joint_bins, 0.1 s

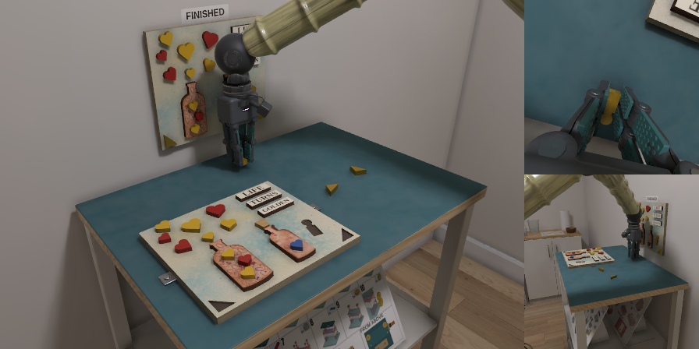R joints 127 9 36 82 -39 -60 44, 847 -27 37, 0 0 -100, 8 100 0, 17. Torso joints 461. Base. Camera 157 582 477, 63 -62 -47, -71 -70 -2

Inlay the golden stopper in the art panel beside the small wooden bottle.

132 127 128 131 130 128 132 22 128 128 128 128
